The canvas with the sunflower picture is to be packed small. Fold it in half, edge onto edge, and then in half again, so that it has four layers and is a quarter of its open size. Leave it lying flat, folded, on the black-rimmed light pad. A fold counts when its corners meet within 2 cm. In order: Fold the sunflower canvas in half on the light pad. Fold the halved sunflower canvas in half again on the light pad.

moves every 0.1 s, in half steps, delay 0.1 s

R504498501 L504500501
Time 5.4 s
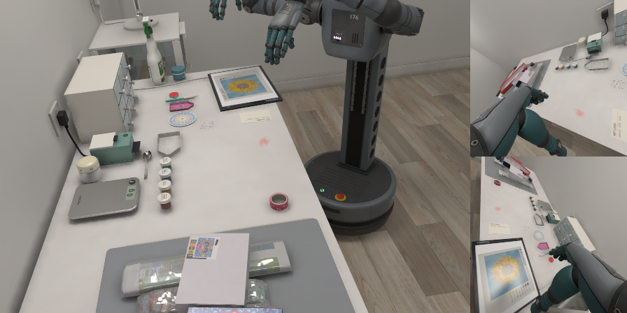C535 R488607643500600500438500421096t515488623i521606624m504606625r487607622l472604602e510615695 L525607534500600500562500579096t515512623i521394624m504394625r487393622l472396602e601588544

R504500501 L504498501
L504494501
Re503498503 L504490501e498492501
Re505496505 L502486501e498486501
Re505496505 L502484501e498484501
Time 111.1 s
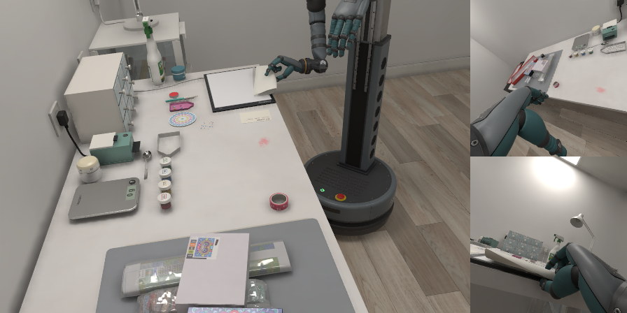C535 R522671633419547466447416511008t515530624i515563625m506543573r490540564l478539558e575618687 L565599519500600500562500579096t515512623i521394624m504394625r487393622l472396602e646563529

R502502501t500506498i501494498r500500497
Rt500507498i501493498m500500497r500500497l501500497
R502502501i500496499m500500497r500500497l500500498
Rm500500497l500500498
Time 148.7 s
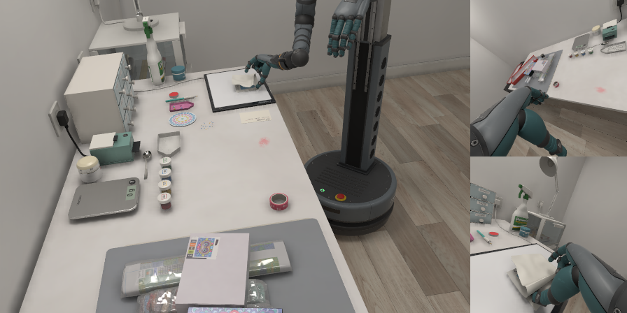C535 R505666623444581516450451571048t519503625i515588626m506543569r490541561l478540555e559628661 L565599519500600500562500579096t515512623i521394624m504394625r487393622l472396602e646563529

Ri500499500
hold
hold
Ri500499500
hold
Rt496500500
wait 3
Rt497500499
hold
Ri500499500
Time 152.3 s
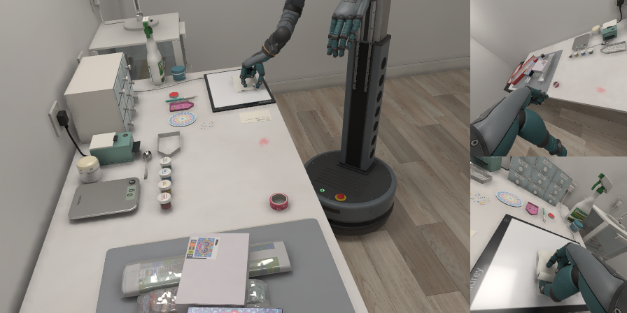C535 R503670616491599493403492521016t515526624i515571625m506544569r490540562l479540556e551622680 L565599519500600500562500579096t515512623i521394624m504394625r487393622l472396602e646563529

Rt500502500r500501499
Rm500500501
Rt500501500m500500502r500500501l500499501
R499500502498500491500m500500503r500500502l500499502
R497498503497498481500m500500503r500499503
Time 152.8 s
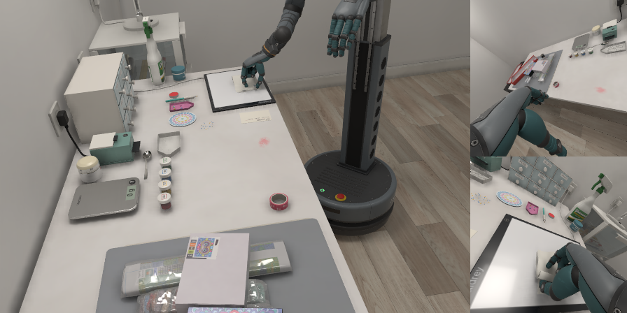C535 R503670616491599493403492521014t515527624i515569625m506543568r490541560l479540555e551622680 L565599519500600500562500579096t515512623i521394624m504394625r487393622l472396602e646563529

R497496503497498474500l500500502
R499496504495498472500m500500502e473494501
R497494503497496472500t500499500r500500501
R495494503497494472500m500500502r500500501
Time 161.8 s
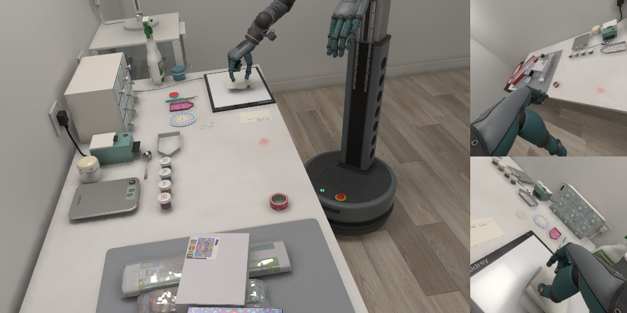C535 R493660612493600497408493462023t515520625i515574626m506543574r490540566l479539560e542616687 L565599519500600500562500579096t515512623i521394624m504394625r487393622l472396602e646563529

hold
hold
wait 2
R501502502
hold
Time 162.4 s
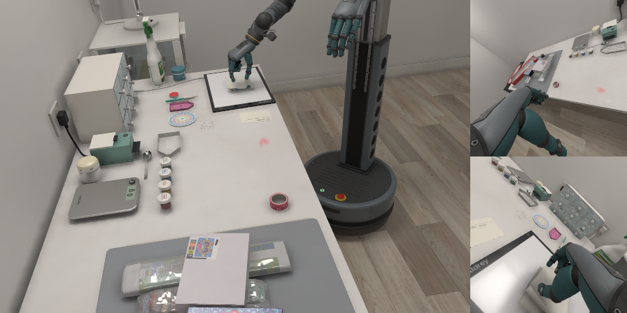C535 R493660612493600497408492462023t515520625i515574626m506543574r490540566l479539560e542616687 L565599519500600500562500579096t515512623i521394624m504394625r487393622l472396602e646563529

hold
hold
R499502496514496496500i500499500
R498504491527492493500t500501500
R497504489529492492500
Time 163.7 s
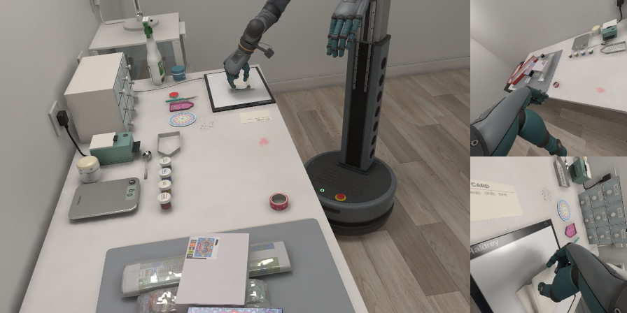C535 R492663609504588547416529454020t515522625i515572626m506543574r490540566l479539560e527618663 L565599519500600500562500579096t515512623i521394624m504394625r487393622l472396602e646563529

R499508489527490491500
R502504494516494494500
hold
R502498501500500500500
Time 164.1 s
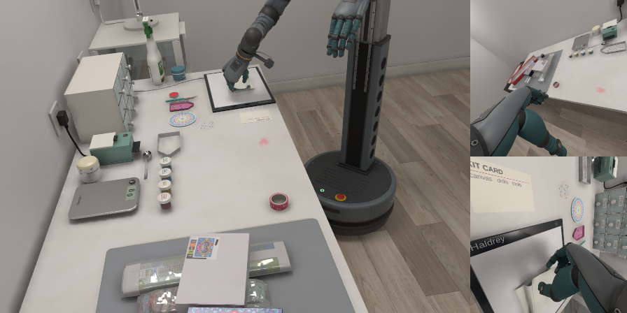C535 R491665607506577563421542456020t515523625i515571626m506543574r490540566l479539560e525617652 L565599519500600500562500579096t515512623i521394624m504394625r487393622l472396602e646563529

hold
hold
R495510511500514500500t500503500i500497500
R491518518499526502500t500505499i500494499m500500499r500500499l500500499
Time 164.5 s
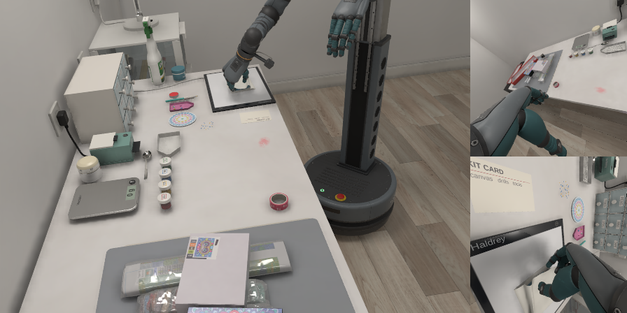C535 R491665607506577564421542456020t515523625i515571626m506543574r490540566l479539560e525617652 L565599519500600500562500579096t515512623i521394624m504394625r487393622l472396602e646563529

R493516517496522505500t500503500i500497500m499500500r499500500l501500500
R498510514495512511500t500504499i500496499r500500499l500500499
R501508511497504512500t500505499i500495499m500500497r500500498l500501498
R503508505497500510500t499500500i499500500m501500500r500500501l500500501
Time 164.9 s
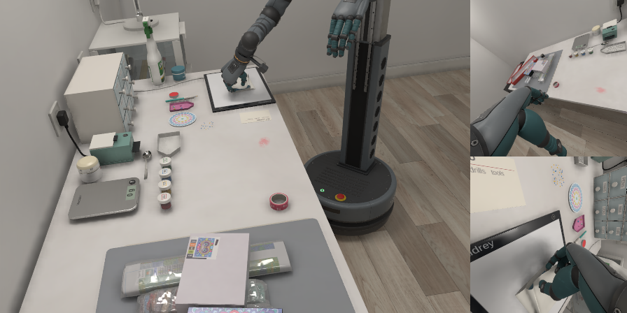C535 R490668610512579561413538468013t516527624i516567625m506543574r490540566l479539559e526618653 L565599519500600500562500579096t515512623i521394624m504394625r487393622l472396602e646563529

R505504504497500512500t499497501m500500501r500500501l500500501
R507500504495502511500t500495501i500505501
R509500505494504513500t500494500i500506500
R510500503496504513500t500498500i500502500
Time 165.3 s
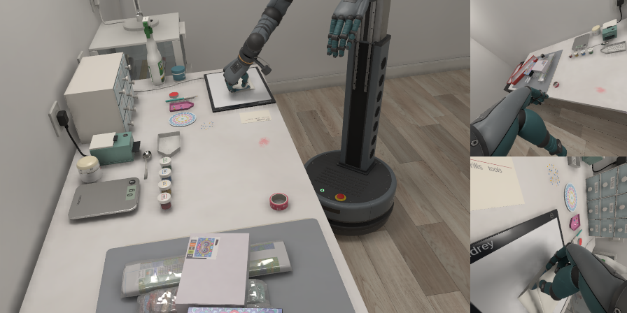C535 R491669611506581558410530468014t515526625i515567625m506543574r490540566l479539560e528619656 L565599519500600500562500579096t515512623i521394624m504394625r487393622l472396602e646563529

R510502503496504513500t500494500i500507500
R510502503496504513500t500498500i500503500
R510502503497504512500t500493500i500509500
R510502503497504510500t500499500i499504500
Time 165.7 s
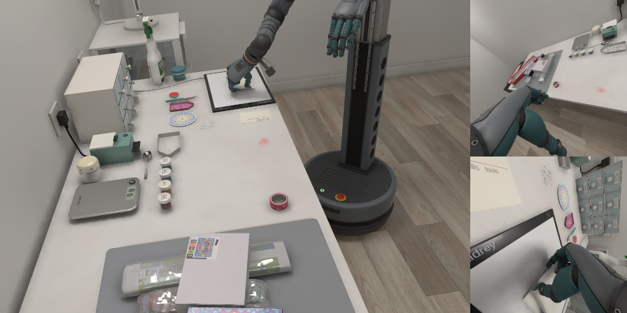C535 R492670611499583555407519470022t515521624i515572625m506543574r490540566l479539560e531620658 L565599519500600500562500579096t515512623i521394624m504394625r487393622l472396602e646563529

R509502505497502510500t500494500i499510500
R509502505497502510500t500495500i500509500
R505502504498502506500i500508500
hold
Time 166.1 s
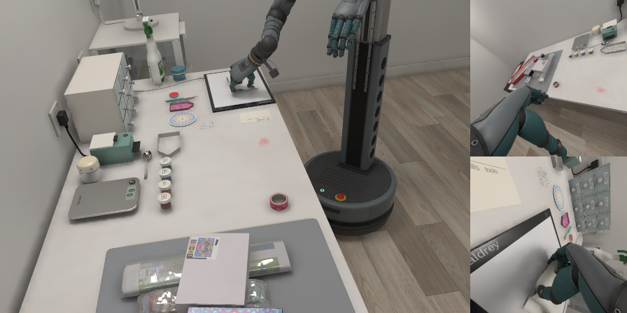C535 R494670611494584553405511471031t515516624i514581625m506543574r490540566l479539560e533621659 L565599519500600500562500579096t515512623i521394624m504394625r487393622l472396602e646563529

hold
Ri501502500
R500498500498498499500t500498500i501503500
R495494496500488492500
R491490493504478487500i501501500
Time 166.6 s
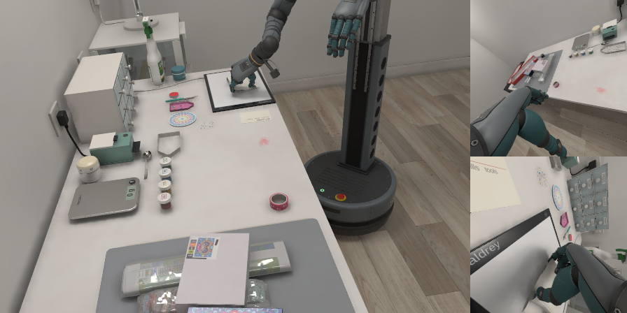C535 R494670611493585553405510471035t514513624i515584625m506543574r490540566l479539560e533621660 L565599519500600500562500579096t515512623i521394624m504394625r487393622l472396602e646563529

R497490489503472488500i500499500
R503492488500468492500t501500500i500497500
R507494491498468493500t501504500i500496500e481486522
R505496495498470493500t501507499i500493500m500500497r500500497l500500498
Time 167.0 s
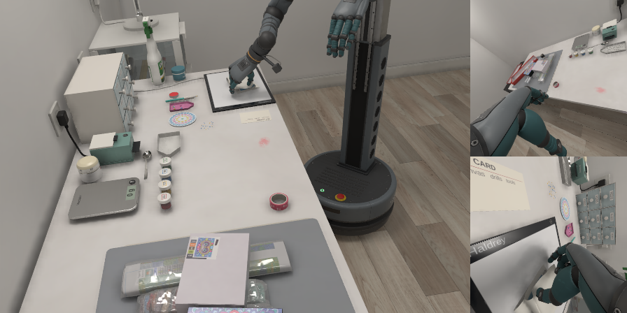C535 R493668609489584553414518453037t515512624i515584625m506543574r490540566l479539560e530619662 L565599519500600500562500579096t515512623i521394624m504394625r487393622l472396602e646563529

R507498498500474494500t500502500i500496500m501500500r499500500l501500500
R508498500502480494500t500502500i500496500
R510498501502482494500m500500502r500500502l500500501
R512500501502480494500t500502500i500497500m500501500r501500500
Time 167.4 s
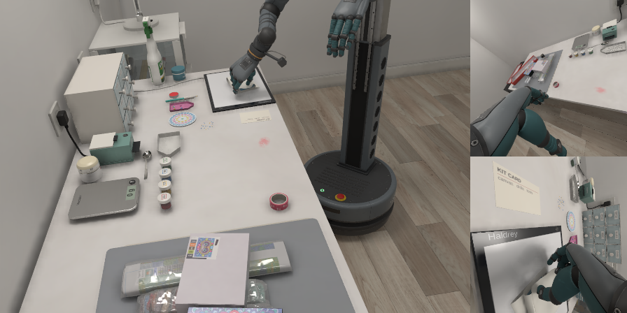C535 R494668608483585550426522437030t515516624i515578625m507543574r490540566l479539559e527617666 L565599519500600500562500579096t515512623i521394624m504394625r487393622l472396602e646563529

R512500501502480494500t500507499i500493499m500500498r500501498l500500498
R511498499501482496500t500503500i500497500m500501500r500501500l501500500
Rt500503500i500497500m499500500
Rt500499501i500501501m500500501r500500501l500500501
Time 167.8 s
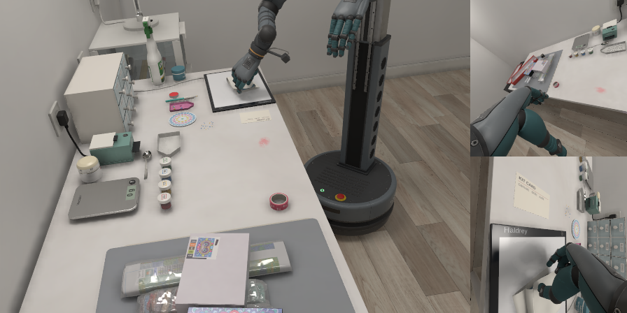C535 R496668607479585548437526427022t515521624i515573625m506544573r490541565l479539558e525615669 L565599519500600500562500579096t515512623i521394624m504394625r487393622l472396602e646563529

R499500502498500499500t500503500i500497500
Rt500499500i499500500
hold
R502498501500502500500t499500500i499500500
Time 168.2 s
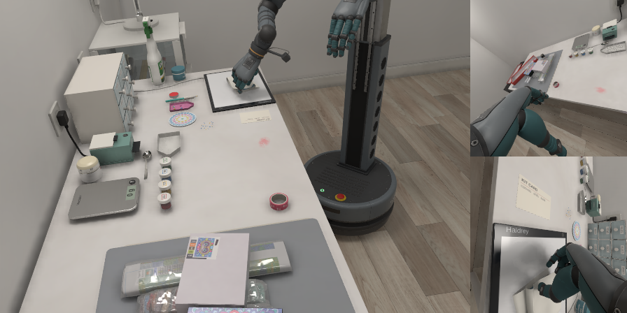C535 R496668607479585548438526426021t515522624i515572625m506544574r490541566l478539559e525615670 L565599519500600500562500579096t515512623i521394624m504394625r487393622l472396602e646563529

R501500504504510499500t500501500i500499500
R498502506507520498500t500503500i500498500
R496502505507526498500t500503500i500496500
R496502507507526498500t500508499i501492499m500500498r500500498l501500498
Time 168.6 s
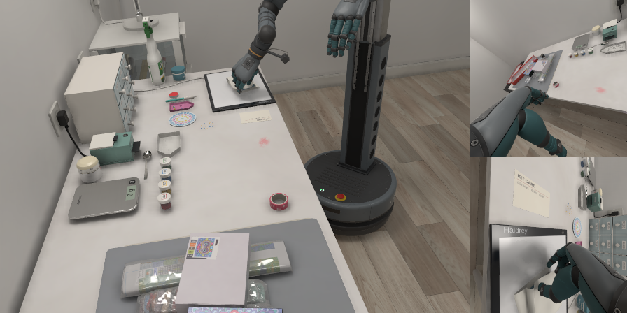C535 R496668608484584551433528432021t515522624i515572625m507544574r490541566l478539559e526616667 L565599519500600500562500579096t515512623i521394624m504394625r487393622l472396602e646563529

R496502507504524499500t500501500i500499500m499500500r500499500l501500500
R498502508502522501500t500505499i500495499
R498500506502520501500t500498501i500502501m500500501r500500501l500500501
R498502506502520499500m500500501
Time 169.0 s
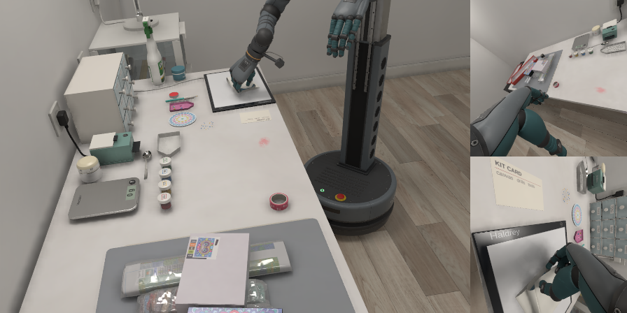C535 R495669610495582556421531447014t515526624i515568625m506543573r490540566l479539559e527618662 L565599519500600500562500579096t515512623i521394624m504394625r487393622l472396602e646563529

R499506504504514495500
R497508503505508491500t500499500
R499508504
Ri499502500
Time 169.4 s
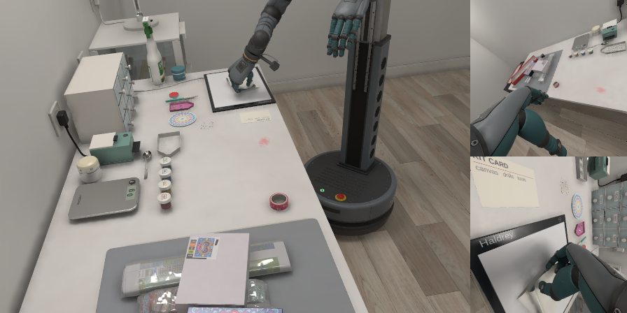C535 R495669610504581558417535457015t515525625i516567625m506543574r490540566l479539559e527618658 L565599519500600500562500579096t515512623i521394624m504394625r487393622l472396602e646563529

Ri499503500
Ri499504500
R505506505500500500500t500498500i500506501
R509506507496502505500t500497500i500508501
R512506510492502512500i500509501
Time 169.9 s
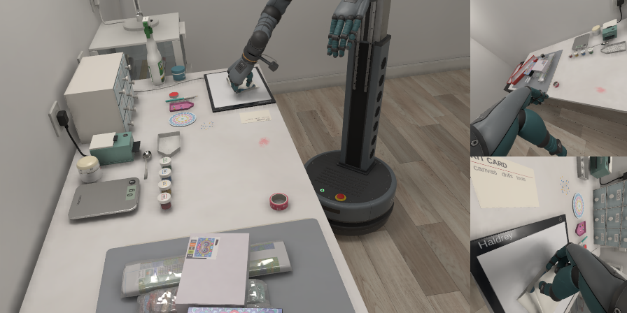C535 R495669610504581558417535457016t515524625i515567625m506543574r490540566l479539559e527618658 L565599519500600500562500579096t515512623i521394624m504394625r487393622l472396602e646563529

R512506510491502516500t500496500i500512501
R512508510493502517500t500499500i500510501
R510508509494502515500t500495500i500514500
R510510509494500513500t500498500i500511501
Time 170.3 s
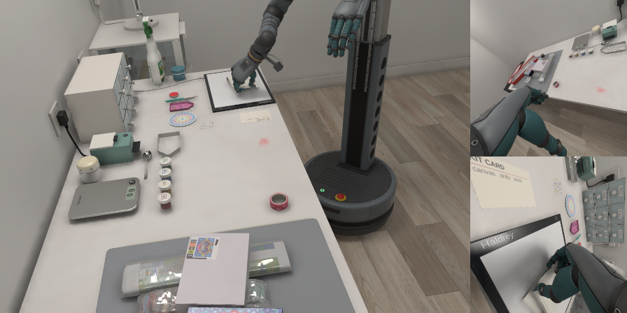C535 R497670611495585553413522457022t515520625i515572625m506543574r490540566l479539559e530619662 L565599519500600500562500579096t515512623i521394624m504394625r487393622l472396602e646563529

R510510509495500511500t500494500i500516500
R508508508495500511500i501516500
R504508507i501515500
hold
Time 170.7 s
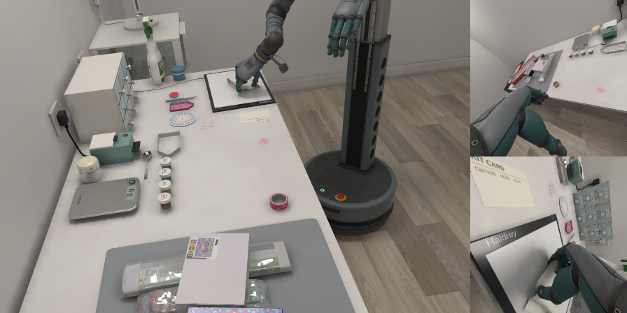C535 R498670612487586549410511457031t514516625i514581625m506543574r490540566l479539559e532620666 L565599519500600500562500579096t515512623i521394624m504394625r487393622l472396602e646563529

hold
Ri502506500
Rt500498500i502506500
R494498500502496492500
R488488497503492488500t500496500i502507500
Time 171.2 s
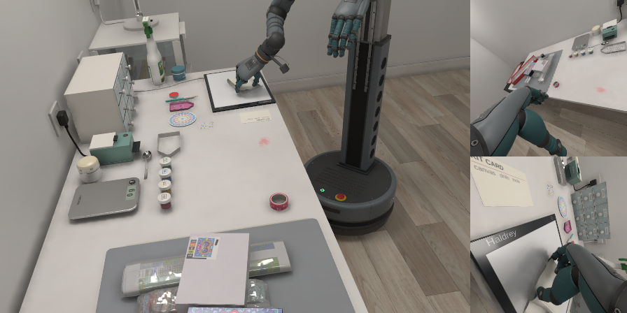C535 R498670612486586549410511457035t514513625i514585625m506543574r490540566l479539559e533620666 L565599519500600500562500579096t515512623i521394624m504394625r487393622l472396602e646563529

R485482494500494485500
R489480495493496488500t501499500i500498501
R499478504484498498500i499493501
R509476511475498510500t500502500
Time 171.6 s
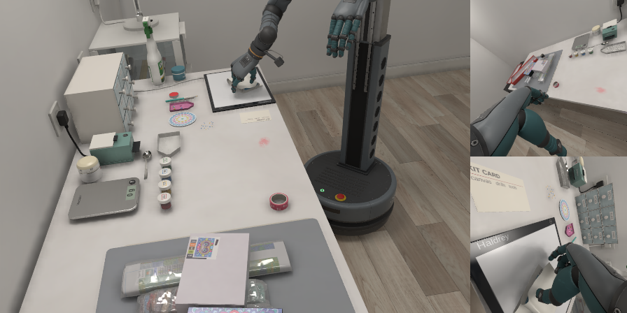C535 R495667610492588546414517453041t515511625i516590625m506543574r490540566l479539559e530619666 L564599519500600500562500579096t515512623i521394624m504394625r487393622l472396602e646563529

R513474514469498514500i499496500
R514478516467498514500t500503500i500497500e511478565
R518486517469496514500
R523494521470494517500t500503500i500496500
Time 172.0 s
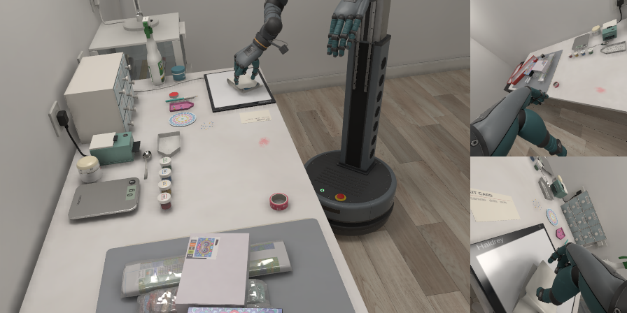C535 R498662612482595524414497449035t515513625i515583626m506543574r490540566l479539559e532615679 L565599519500600500562500579096t515512623i521394624m504394625r487393622l472396602e646563529

R527496524470496517500t500503500
R529496523470496517500t500503500i500494500
R527496522470494517500t500503500
R526496520473494515500t500504500i500495500
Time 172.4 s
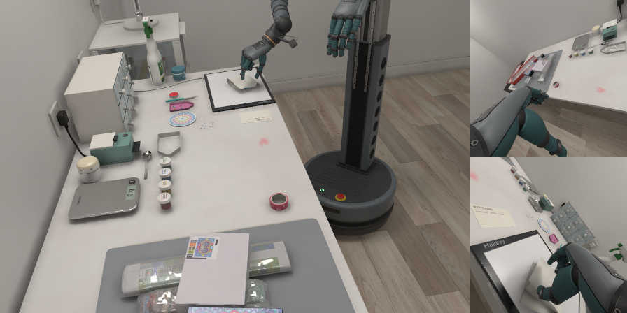C535 R503661616470595501418475449029t515516625i515578626m506543574r490540566l479539559e538609694 L565599519500600500562500579096t515512623i521394624m504394625r487393622l472396602e646563529

R517498513483498508500t500501500
Rt500505499i500493499m500500498r500500499l500500499
Rt500501500i500498500m501500500r500500501l500500501
Rt500503499i500496499r499500500l501500500
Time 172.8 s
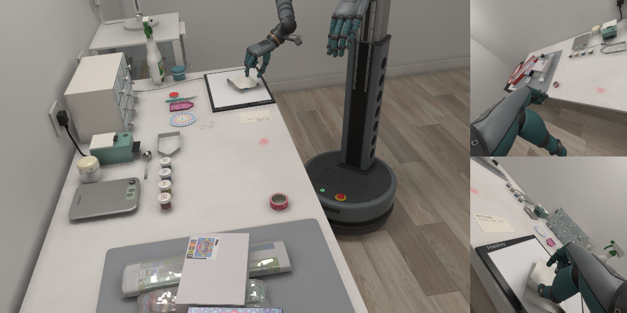C535 R505660618466593491420465451022t515520624i515573625m506543573r490540566l479539559e544605700 L565599519500600500562500579096t515512623i521394624m504394625r487393622l472396602e646563529

R501502502501500502500t500501500i500499500m500500501r500500501l500500501
R505512504505504512500t500502500i500497500r500500499l500500499
R510524503511510522500t500503500i500495500m500500497r500500497l500500498
R512528501513512527500i500498500m500501500r500501500l501500500e541544466
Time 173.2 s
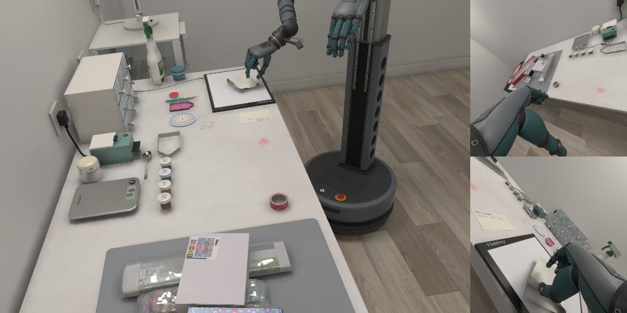C535 R506662618460591494421462452020t515522624i515571625m506543574r490540566l478539559e546607699 L565599519500600500562500579096t515512623i521394624m504394625r487393622l472396602e646563529

R512526501514510525500t500503500i500497499m500501500r500500501
R508522500510508517500t500500501i500501500m500500502l500500501
R502518499508506508500t500501500i500497500m500500501
R500512500503502503500t500504499i500495499m500500498r500500497l500500498
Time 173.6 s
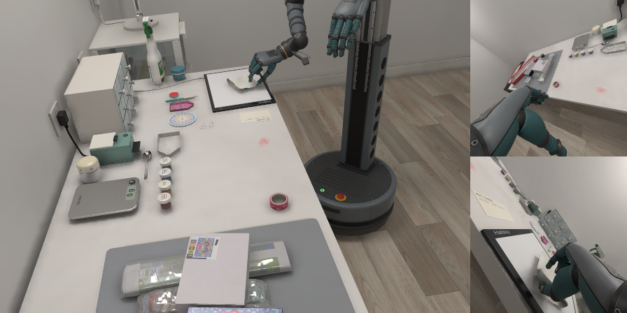C535 R507667619446584505424454454016t515525624i516568625m507544574r490540566l479539559e554615693 L565599519500600500562500579096t515512623i521394624m504394625r487393622l472396602e646563529

R499508502499502502500t499500500i500501500m499500500r500501500l501500500
R498506501499504502500t500499500m500500501r500500501l500500501
R494502498500508500500t500497501l500500501
R488502497500512500500t501496501
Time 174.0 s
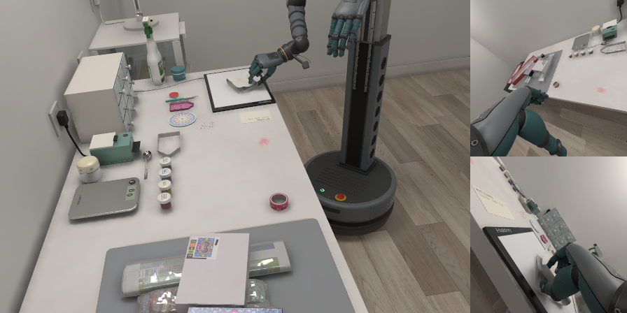C535 R506669618445583508424453456013t514527624i516568625m506544574r490540566l479539560e555617690 L565599519500600500562500579096t515512623i521394624m504394625r487393622l472396602e646563529

R483502495500514500500t501496501
R480504497501518498500
R481504495498518499500t502496501
R485504496500516500500t503496501
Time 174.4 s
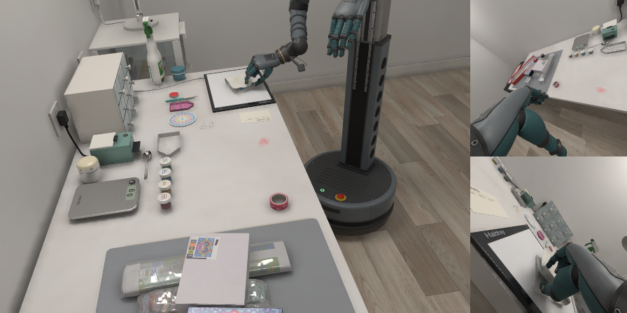C535 R503668617446583514419453465015t513526624i516569625m507544574r490540566l479539560e557620685 L565599519500600500562500579096t515512623i521394624m504394625r487393622l472396602e646563529

R486504498500514500500
R488504499498510499500t504497501
R491504502500508500500t505497501
hold
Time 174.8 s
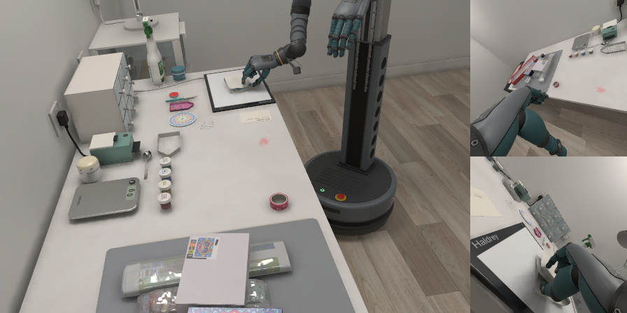C535 R501668616448583519416453473017t513524624i516569625m507544574r490540566l479539560e558623680 L565599519500600500562500579096t515512623i521394624m504394625r487393622l472396602e646563529

Rt505498501
Rt506498500
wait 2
Rt506498501
hold
Rt503500501i499499500
R499502502499502496500t501502500i500497500m500500499r500500499
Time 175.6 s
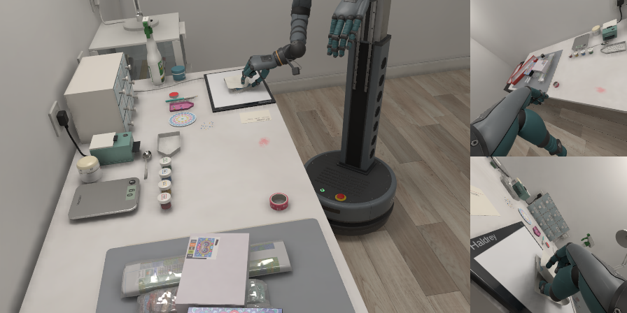C535 R500668616448583520416453473016t515525624i516569625m507544574r490540566l479539560e558624679 L565599519500600500562500579096t515512623i521394624m504394625r487393622l472396602e646563529

R502500501500504492500t501504499i500495499m500500497r500500497l501500498
R501498498505506481500t501505499i501494499l501500497
R499498498508508473500m500500497r500500497
R499498498503504480500m500500497r500500497l500500497
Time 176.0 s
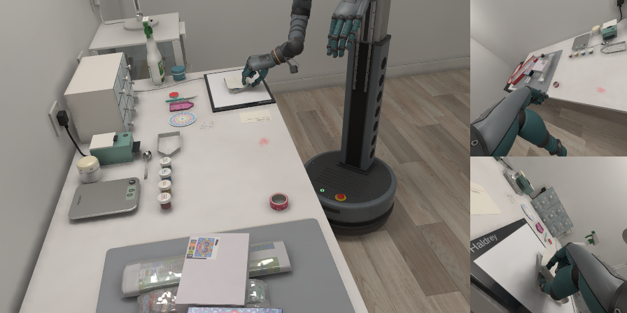C535 R501668616458587524410464475009t516530624i516564624m507544572r490540564l479539557e558624677 L565599519500600500562500579096t515512623i521394624m504394625r487393622l472396602e646563529

Rt499497501i499503501m500500503r500500503l500500503
Rt499501500i499499500m500500503r500500502l500500502
Rt500503500i500497500m499500500r500501500l500501500
R502500501m500500497r500500497l500500497
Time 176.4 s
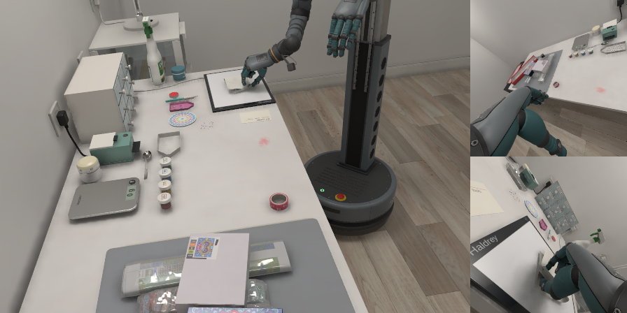C535 R501668616464590526408469476008t515530624i515563625m507544573r490540565l479539558e558625675 L565599519500600500562500579096t515512623i521394624m504394625r487393622l472396602e646563529

Rt500498501i500502501m500500502r500500502l500500502
Rt500502500i500499500m500500502r500500502l500500502
Rm499500500r500501500l500500501
Rt499498500i499502500m500500501r500500501l500500501
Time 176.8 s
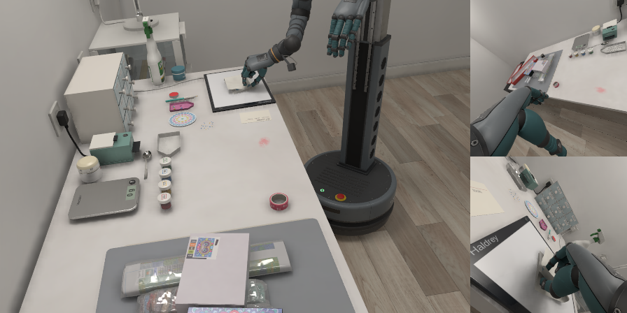C535 R501668616463589526408469476005t515532624i516562625m506544573r490540565l478539559e558625675 L565599519500600500562500579096t515512623i521394624m504394625r487393622l472396602e646563529

hold
Rm500500502
Rt500498500
hold
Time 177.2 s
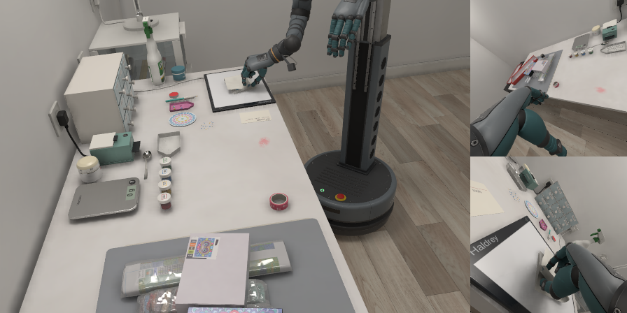C535 R501668616463589526408469476009t515530624i515564625m506544574r490540566l478539560e558625675 L565599519500600500562500579096t515512623i521394624m504394625r487393622l472396602e646563529

hold
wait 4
R499498502502500494500t500501500i500499500
R499496502503500490500t501505499i501495499m500500498r500500498l501500498
R501496502500500500500t500504500i500497500m500500501r499500500l501500500
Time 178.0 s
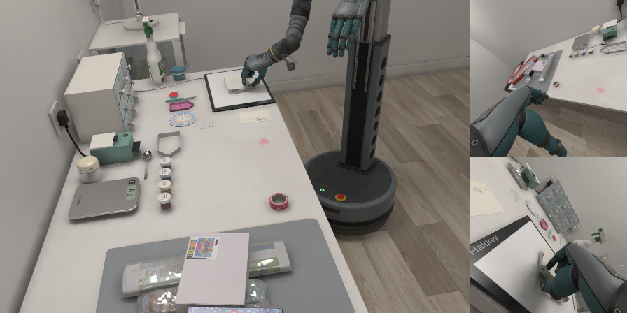C535 R501668616466590526407472476009t515529624i515563625m506544574r490540566l478539560e557625675 L565599519500600500562500579096t515512623i521394624m504394625r487393622l472396602e646563529

R505498504497500510500i500497499m500500499
R510500503496500515500t500499501i500501501m500500501r500500501l500500501
R512500503494500521500t500503501i500497501e507498504
R511502505495500524500t500504500e507498504
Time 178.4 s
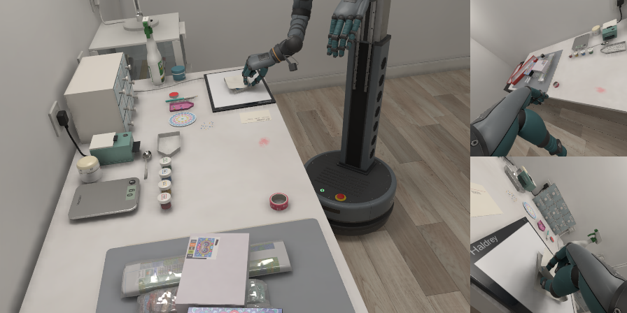C535 R502668616459588524410464477005t515532624i516561625m506544574r490540566l479539559e559625676 L565599519500600500562500579096t515512623i521394624m504394625r487393622l472396602e646563529

R509504505496500522500t500505500i501494500e508500500
R508502502496500515500t500506500i501493500
R506500502497500510500i501493500
Rt500506500i501492499
